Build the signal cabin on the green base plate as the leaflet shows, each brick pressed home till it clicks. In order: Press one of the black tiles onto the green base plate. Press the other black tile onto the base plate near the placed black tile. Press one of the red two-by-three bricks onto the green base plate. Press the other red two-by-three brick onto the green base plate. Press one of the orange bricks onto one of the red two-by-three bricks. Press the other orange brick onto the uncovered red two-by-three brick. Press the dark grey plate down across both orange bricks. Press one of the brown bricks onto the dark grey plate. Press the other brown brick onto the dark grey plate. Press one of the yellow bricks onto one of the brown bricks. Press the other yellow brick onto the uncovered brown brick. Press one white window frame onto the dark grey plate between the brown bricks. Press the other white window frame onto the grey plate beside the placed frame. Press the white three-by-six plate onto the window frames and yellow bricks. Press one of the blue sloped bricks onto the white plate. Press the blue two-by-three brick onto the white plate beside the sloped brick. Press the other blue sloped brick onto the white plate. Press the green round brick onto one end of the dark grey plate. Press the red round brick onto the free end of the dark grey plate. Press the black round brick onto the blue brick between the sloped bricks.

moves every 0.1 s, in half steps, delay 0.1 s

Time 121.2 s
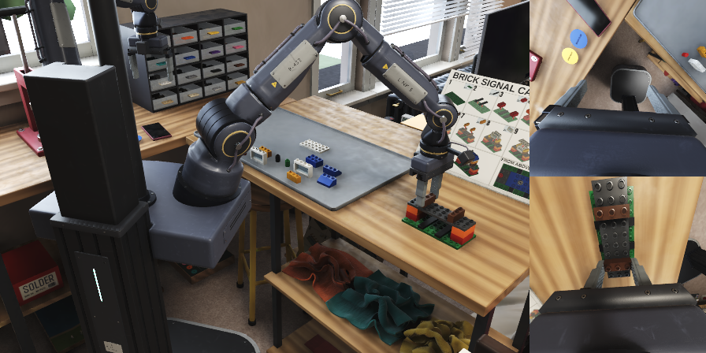C529 R595659504500600498421499438046e536550515 L408610616500600500596500471110e365525556

R497520499
R497514499
R497506499
R497504499
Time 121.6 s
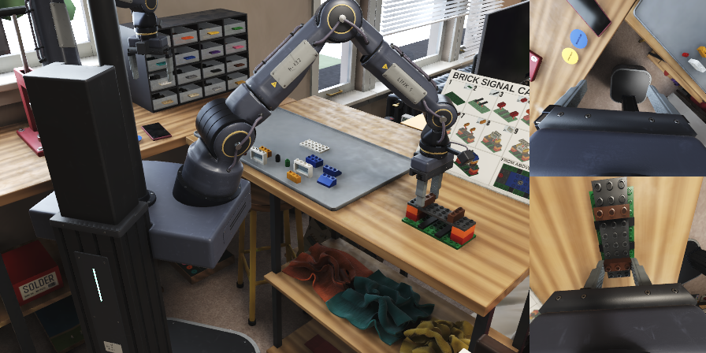C529 R595659504501600498421499438046e536550515 L408610616500600500596500471110e365526556

hold
hold
R499510498
R499518498
R499526498
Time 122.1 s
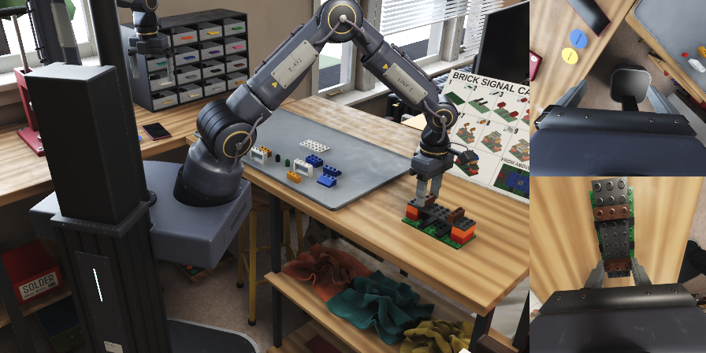C529 R595659504500600499421499438046e536550515 L409610616500600500596500471110e365525556

R499532498
hold
hold
R497520499
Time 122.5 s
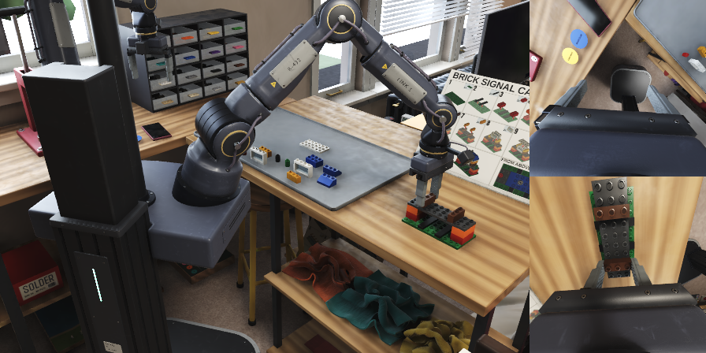C529 R595659504501600498421500438046e536550516 L408610616500600500596500471110e365525556

R497508499
R497504499
hold
hold
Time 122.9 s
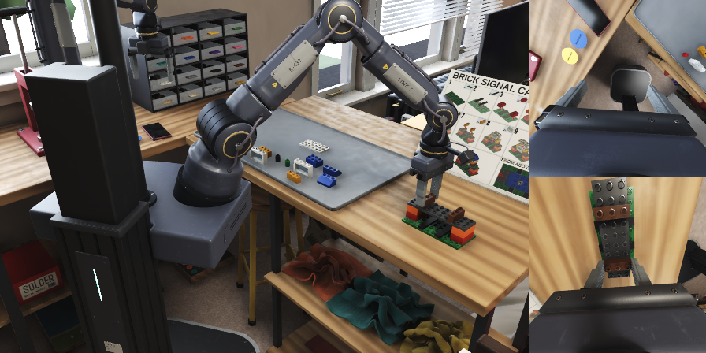C529 R595659504500600498421499438046e536550515 L409610616500600500596500471110e365526556

hold
R499498498
R499494498
R497488499
R497486499
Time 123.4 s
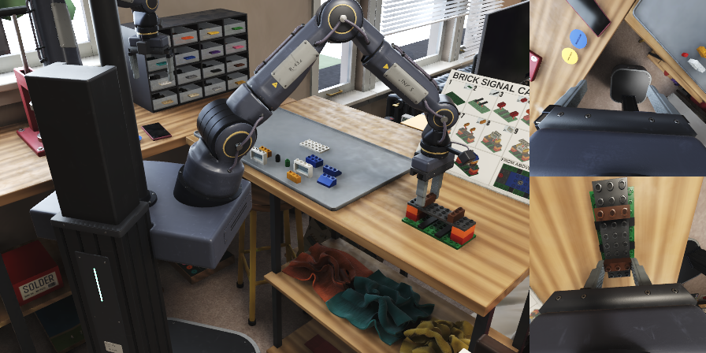C529 R595658504500600499421499438046e536550515 L409610616500600500596500471110e365526556

R497490499
hold
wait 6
R497500499
R497502499
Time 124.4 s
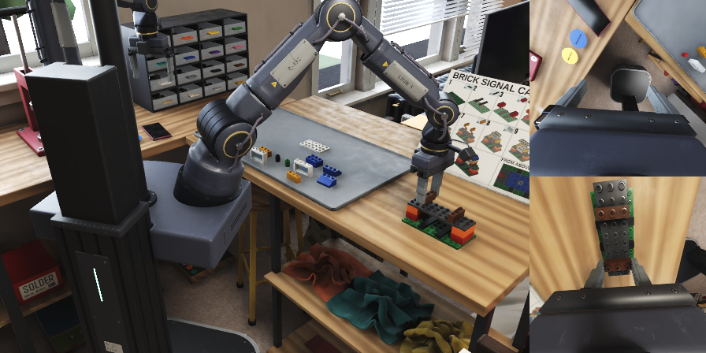C529 R595657504500600499421499438046e535549515 L409610616500600500596500471110e365525556

R497504499499500498500
R497504499
R497502499
R499502498
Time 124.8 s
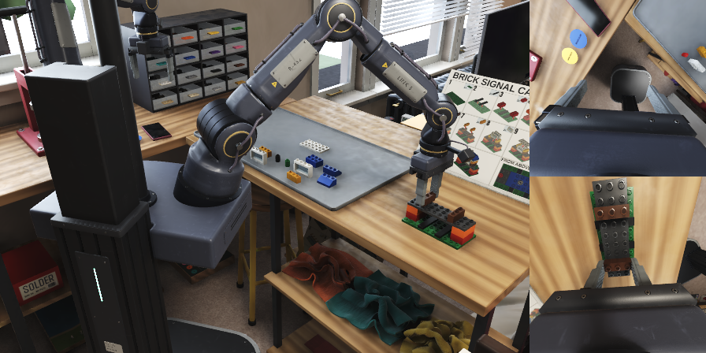C529 R595658504501600498421500438046e535549515 L409610616500600500596500471110e365525556

R499502498
R500502500
R498510501
R497516499
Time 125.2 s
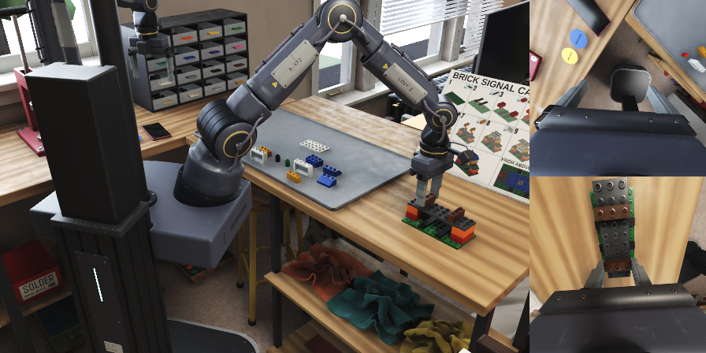C529 R595659504501600498421499438046e536550515 L409610616500600500596500471110e365525556

R497522499
R497524499
hold
R497522499
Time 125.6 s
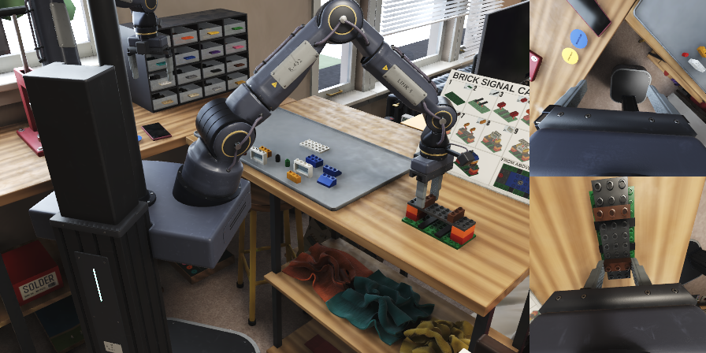C529 R595660504501600498421500438046e537550516 L408610616500600500596500471110e365525556

R497510499
R497498499
R497496499
hold
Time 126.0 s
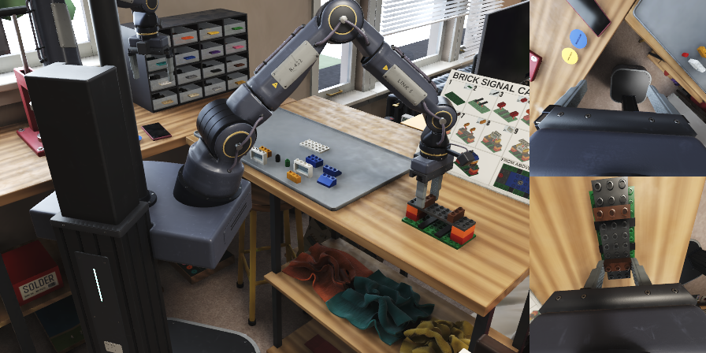C529 R595660505501600498421500438046e536550515 L409610616500600500596500471110e365526556

hold
R497496499
R497496499500500500514
hold
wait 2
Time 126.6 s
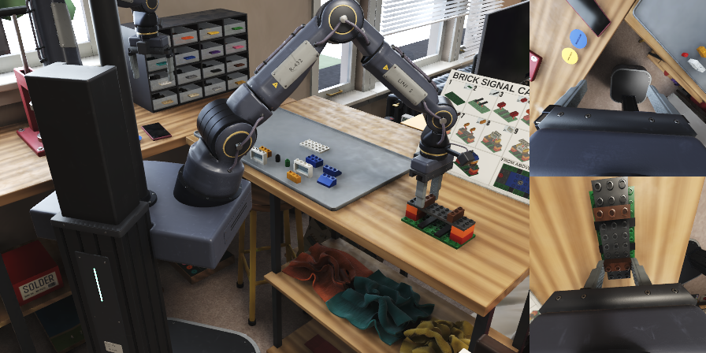C529 R595660504501600498421499438056e536550515 L409610616500600500596500471110e365525556

R496496500
R489492505
R479486512500498500500
R458482527500490500500
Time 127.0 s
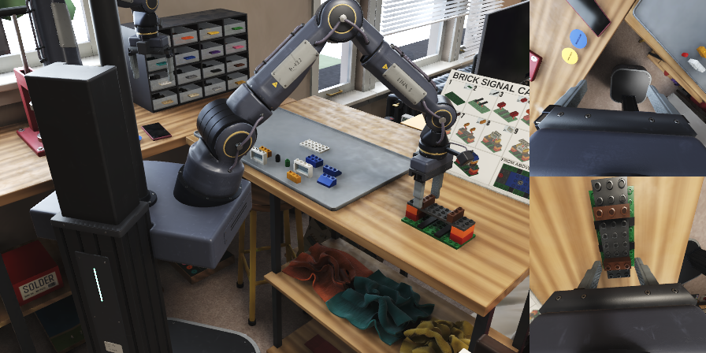C529 R594659505501600498421499438060e534548516 L409610616500600500596500471110e365525556

R439484540500482500500
R431488546500472500500
R432494544500464500500
R438496541501462502500
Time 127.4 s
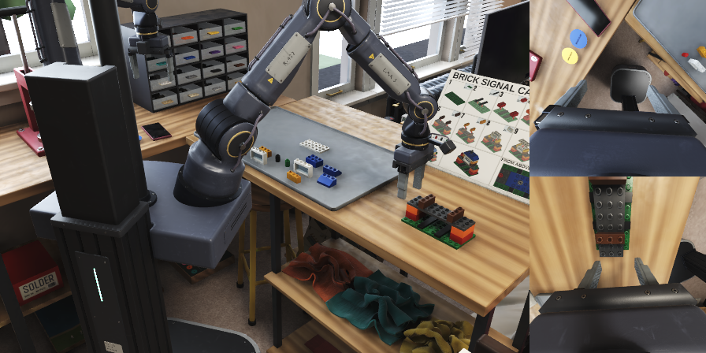C529 R584656513501600498429499429060e528542516 L409610616500600500596500471110e365525556

R439498540501462502500
R441500539500462500500
R439500540502462499500
R439500540501462502500
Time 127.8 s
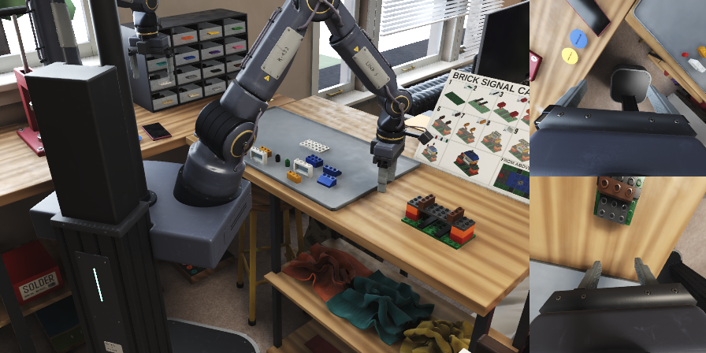C529 R570656522501600499455499411060e520536515 L409610616500600500596500471110e365525556

R438500541501460502500
R439502540500462500500
R438502541500462500500
R438502543500460500500
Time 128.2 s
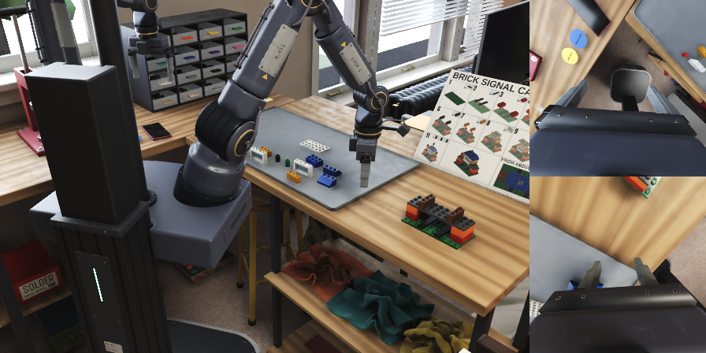C529 R558657531501600499481500402060e516533515 L409610616500600500596500471110e365525556

R440502542501460502500
R439504540501462502500
R439506540500462500500
R439506540500462500500
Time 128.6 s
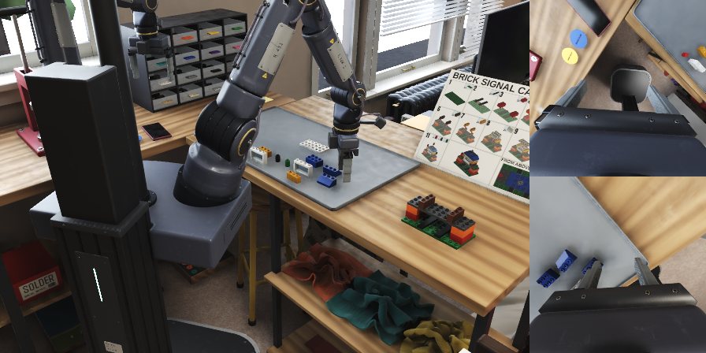C529 R547658539501600500506500400060e513532516 L409610616500600500596500471110e365525556

R439506540501462502500
R439506540501462502500
R439508540500460500500
R438510541500462500500
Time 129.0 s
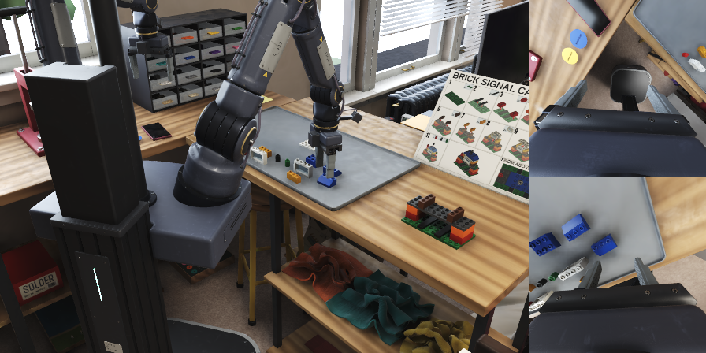C529 R533659549500600500537500407060e510531521 L409610616500600500596500471110e365525556

R437512544501464502500
R434516543501472502500
R441518539500484500500
R456518528500492500500
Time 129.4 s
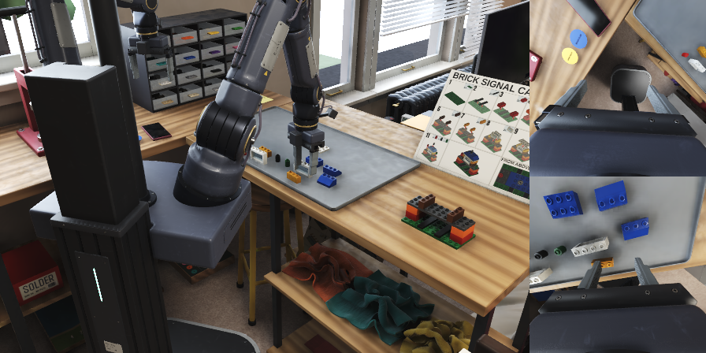C529 R520663558500600500557500418060e507533529 L409610616500600500596500471110e365525556

R475516517
R489510505
hold
hold
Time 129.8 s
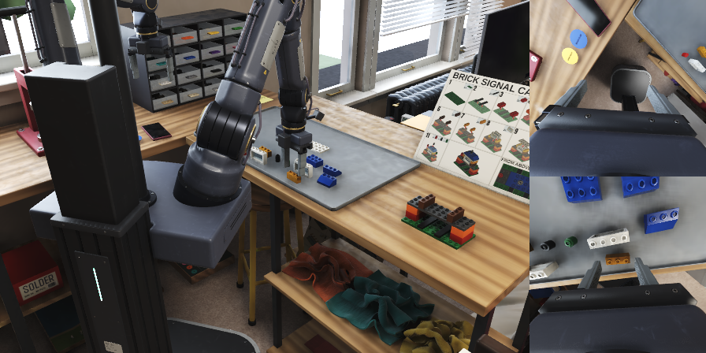C529 R515665561500600500559500419060e506534533 L408610616500600500596500471110e365525556

hold
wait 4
R502512499
R501524497
R499530498
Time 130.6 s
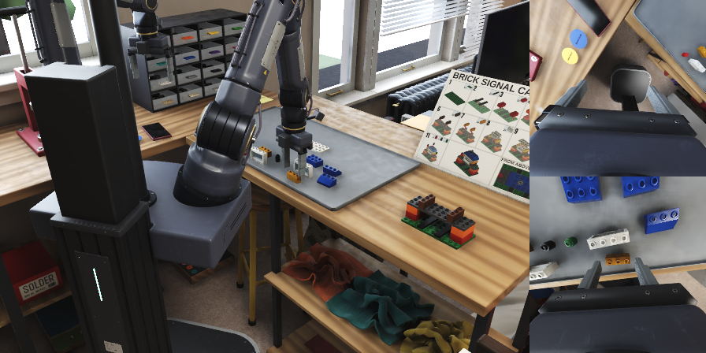C529 R516667562500600500559500419060e507536535 L408610616500600500596500471110e365525556

R497526499
R499514498
hold
hold
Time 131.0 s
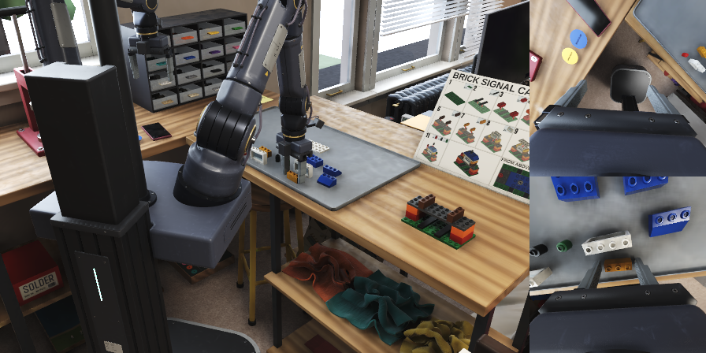C529 R516672562500600500559500419060e508538539 L408610616500600500596500471110e365525556

R499500498
R499500498500500500460
R499500498500500500460
R499498498500500500460
hold
R499498498500500500460
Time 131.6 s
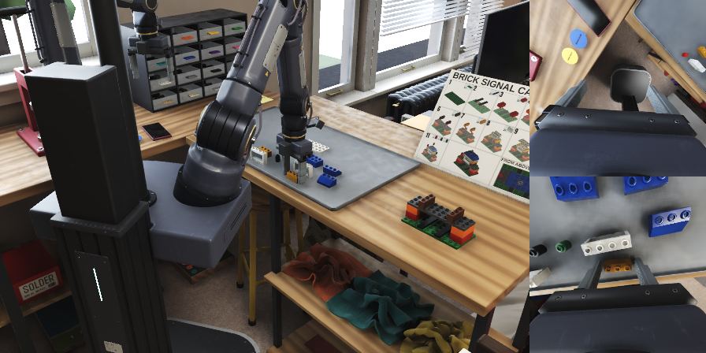C529 R516672561500600500559500419057e508538539 L408610616500600500596500471110e365525556

R499500498500500500460
R499498498500500500490
R505488496502500499490
R513474489502502499490
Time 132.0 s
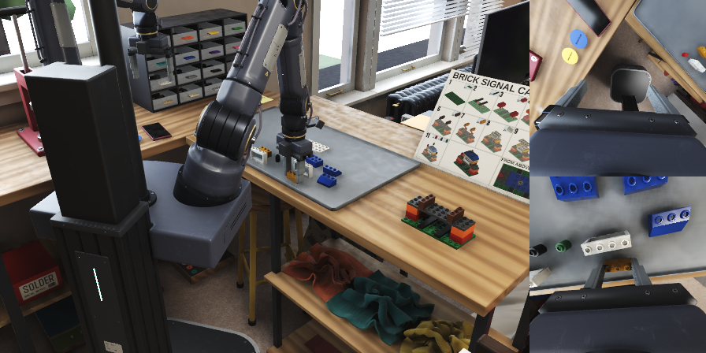C529 R516671561500600500559500419046e508538538 L408610616500600500596500471110e365525556

R532460474500508500500
R553454457500514500500
R565456447500524500500
R570462442500534500500
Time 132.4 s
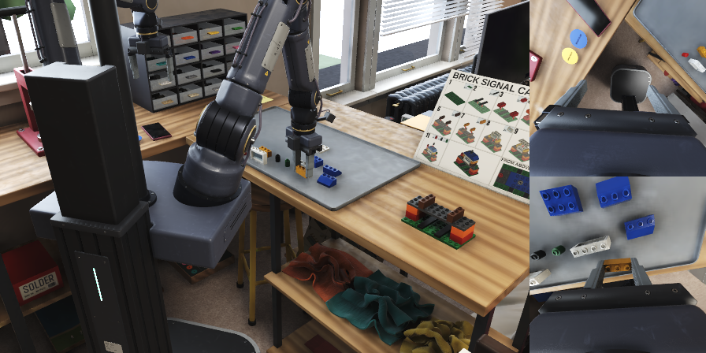C529 R524663555500600501553501415046e509534528 L408610616500600500596500471110e365525556

R571468444500540500500
R573472443500542500500
R571474444499540498500
R570476442499540498500
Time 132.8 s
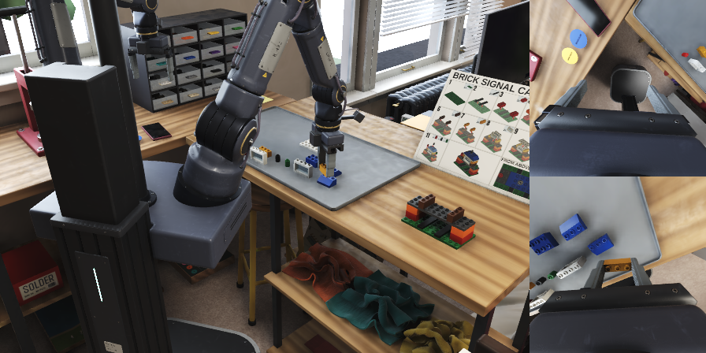C529 R540656542500600501524501403046e511530514 L409610616500600500596500471110e365525556

R572478441500540500500
R572480441500538500500
R573480443500538500500
R572480441500540500500
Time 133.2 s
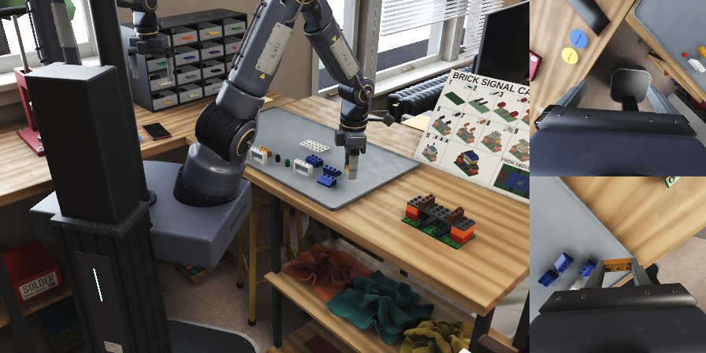C529 R554653531500600501499501400046e513530510 L409610616500600500596500471110e365525556

R570484442500540500500
R572484441499540498500
R573486443499540498500
R572488441500540500500
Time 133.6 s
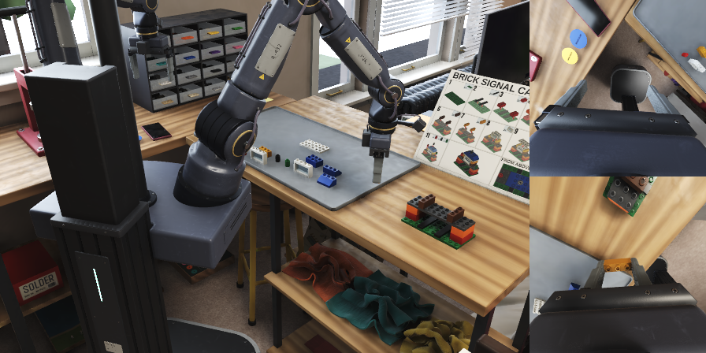C529 R571649518500600500467500406046e518533509 L409610616500600500596500471110e365525556

R573488440500540500500
R573490440500540500500
R572492441500540500500
R573494440499540498500e546536498
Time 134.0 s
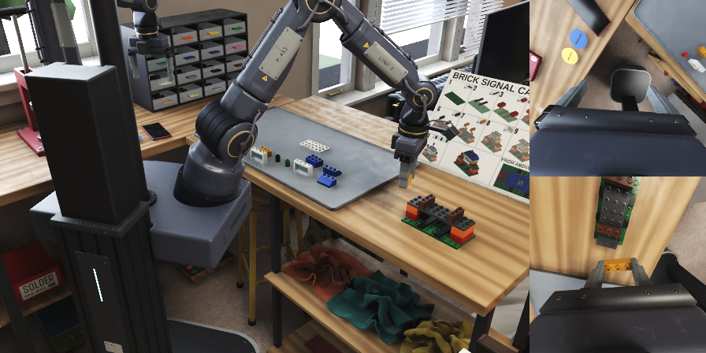C529 R586647506499600500441500419046e526539511 L409610616500600500596500471110e365525556

R575498440499538498500
R575502440499536498500
R572510441500526500500
R562518448500514500500
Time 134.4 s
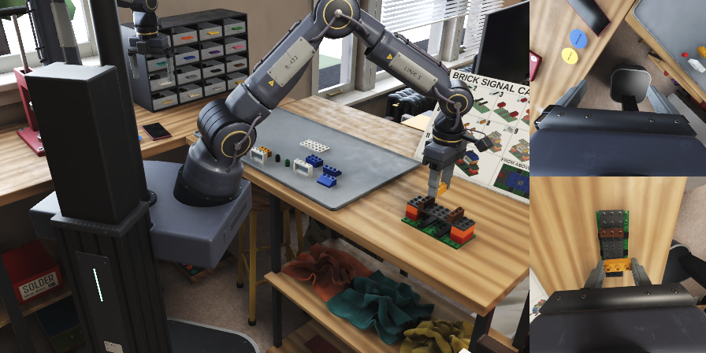C529 R600648495500600500424500435046e534546510 L409610616500600500596500471110e365525556

R541522465
R520520482501502497500
R504510494
R499504498
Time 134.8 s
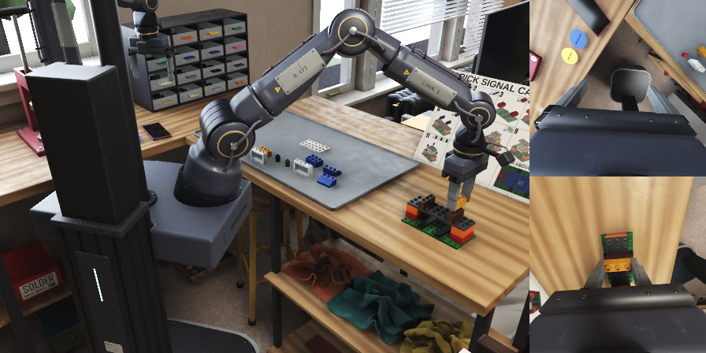C529 R608652489500600500421500438046e542555508 L409610616500600500596500471110e365525556

hold
R497498499
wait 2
R497496499
R496496500
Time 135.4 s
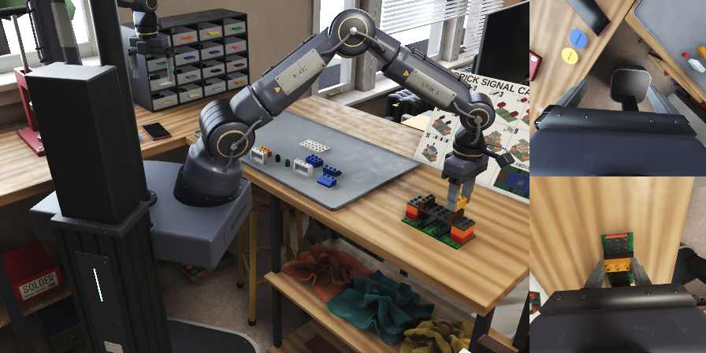C529 R608652489500600500421500438046e542555508 L409610616500600500596500471110e365525556

hold
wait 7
R497500499
R497504499498498501500
R497506499
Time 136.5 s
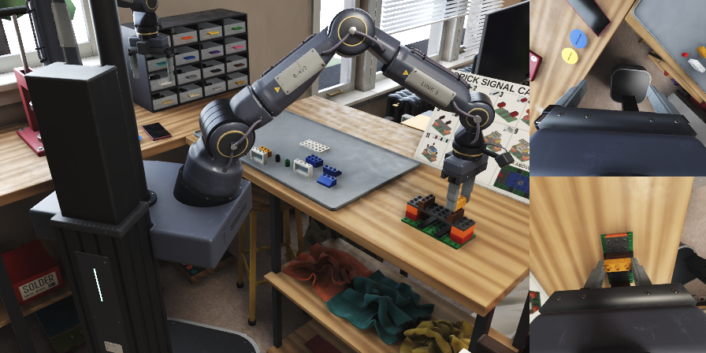C529 R608653489500600500421500438046e542556508 L409610616500600500596500471110e365525556

R499504498
R499500498
R497500499
R497502499
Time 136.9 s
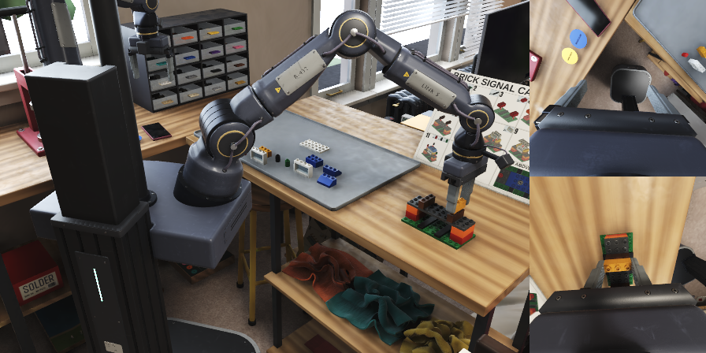C529 R608654489500600499422499438046e542556508 L409610616500600500596500471110e365525556

R497504499
R499508498
R497514499
R497516499
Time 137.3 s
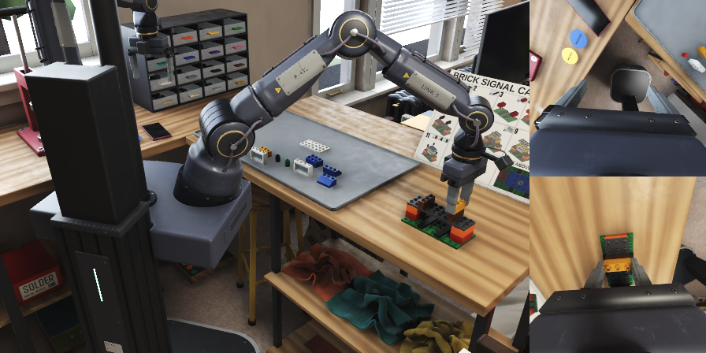C529 R608655489500600499422499438046e543557508 L409610616500600500596500471110e365525556

R497518499
R497518499
R497516499
R497506499
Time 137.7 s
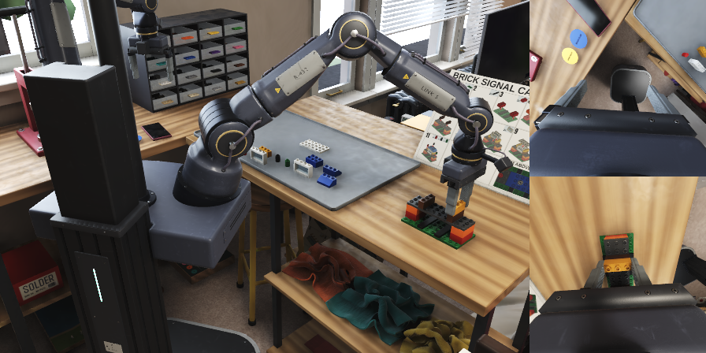C529 R608655489500600500422500438046e543557508 L408610616500600500596500471110e365525556

R497498499
R497496499
hold
hold
R497496499500500500514
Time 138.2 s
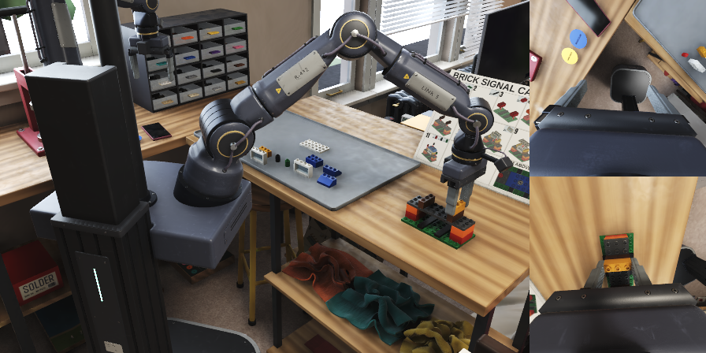C529 R608655489500600499422499438046e543557508 L409610616500600500596500471110e365525556

hold
hold
hold
hold
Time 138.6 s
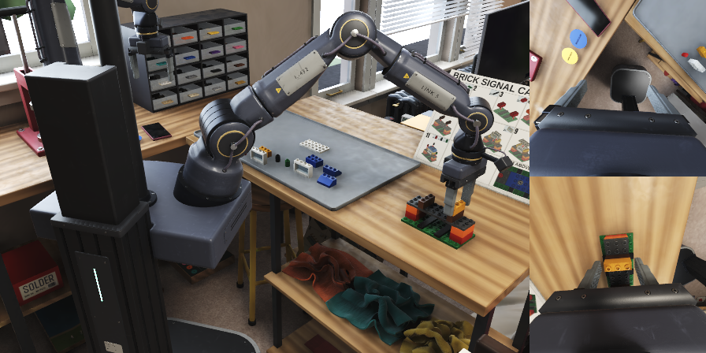C529 R608655489500600499422499438060e543557509 L409610616500600500596500471110e365525556

hold
R495496503
R486490509
R472486525
R451486546500496500500
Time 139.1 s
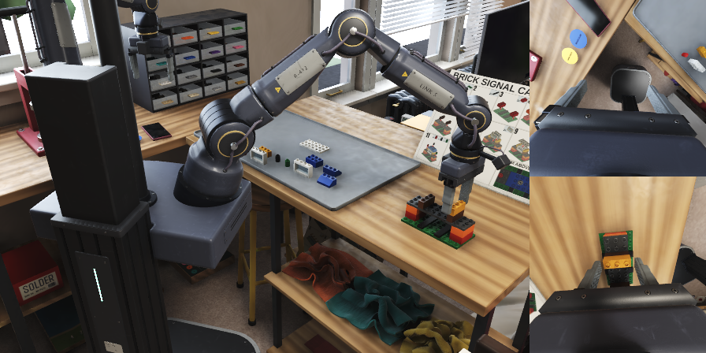C529 R605654491500600499422499438060e541554510 L409610616500600500596500471110e365525556

R434490565500486500500
R425492576500478500500
R420494578500472500500
R418498579500466500500
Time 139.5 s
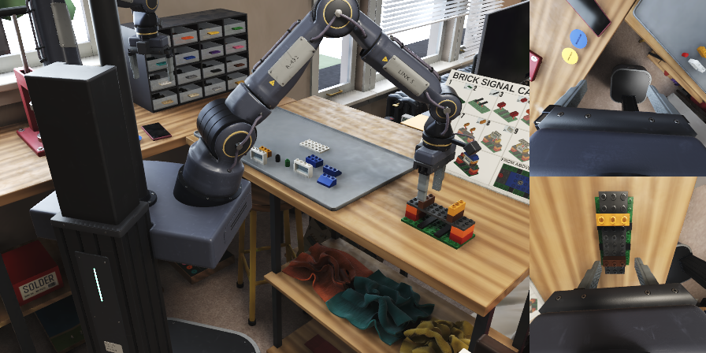C529 R593652504500600499429499430060e533546513 L409610616500600500596500471110e365525556

R418500579502464499500
R419502581501462502500
R418502579501464502500
R419502581500464500500
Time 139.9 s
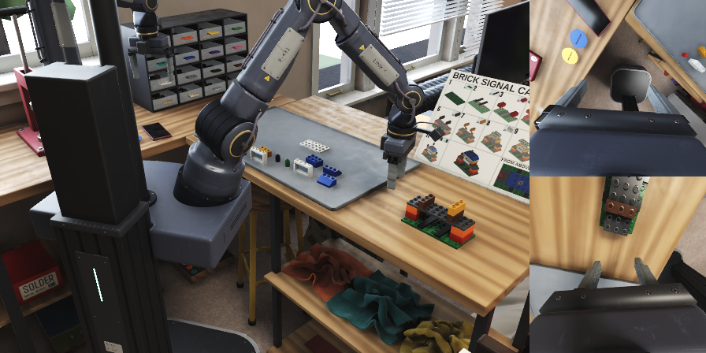C529 R577653521500600499450500413060e524538515 L409610616500600500596500471110e365525556

R420502578500464500500
R419502581500462500500
R419504581500464500500
R419504581501464502500
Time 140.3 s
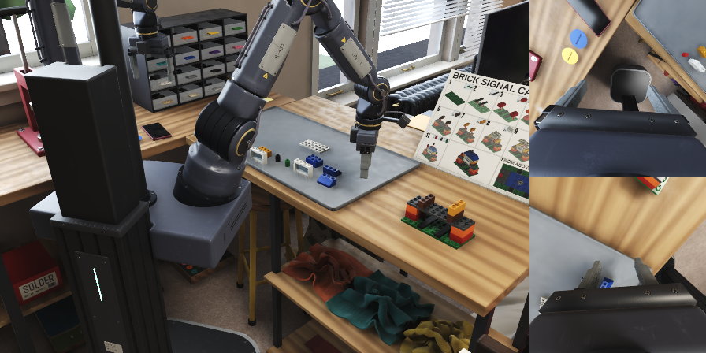C529 R560654538501600499474500403060e517534517 L409610616500600500596500471110e365525556

R418506579501464502500
R420506578500464500500
R420508578500464500500
R422506577501464502500
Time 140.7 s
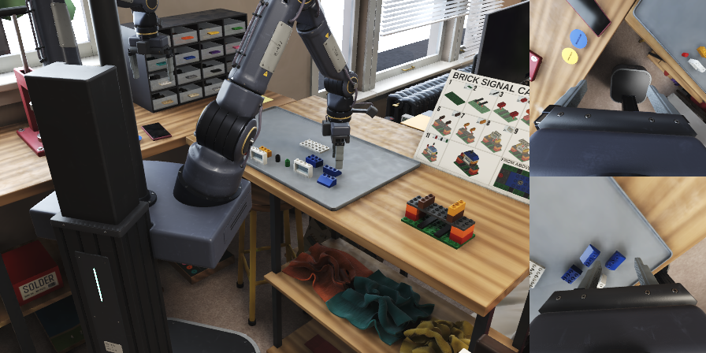C529 R544655555501600499500499400060e511533522 L409610616500600500596500471110e365525556

R419508581503464501500
R419508581502464499500
R422508577500464500500
R422508577500464500500
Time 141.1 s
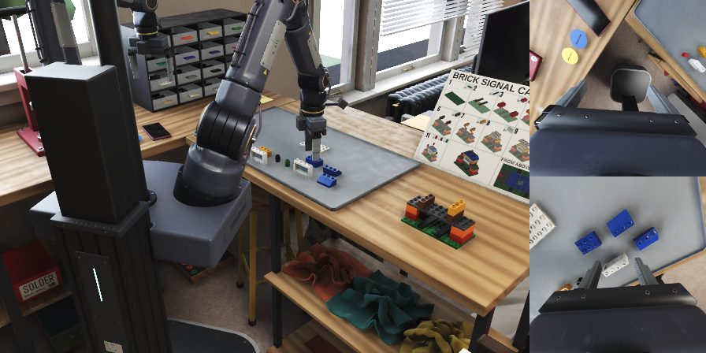C529 R526657574500600500529499404060e505534534 L408610616500600500596500471110e365525556

R421510580501464502500
R422512577501464502500
R422512577500466500500
R420514578502470499500
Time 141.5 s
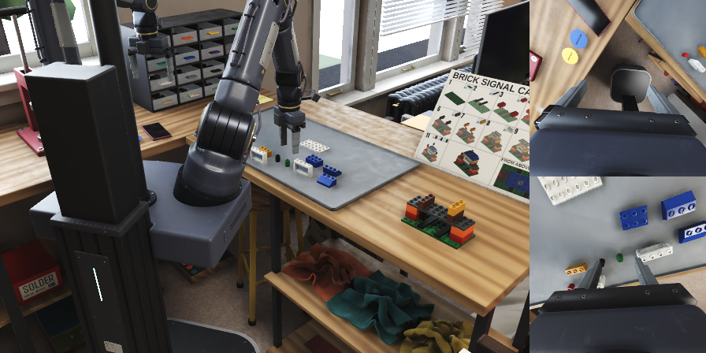C529 R509660591500600499553499415060e499538545 L409610616500600500596500471110e365525556

R426516573503480501500
R437518563501488502500
R452516548
R469514528
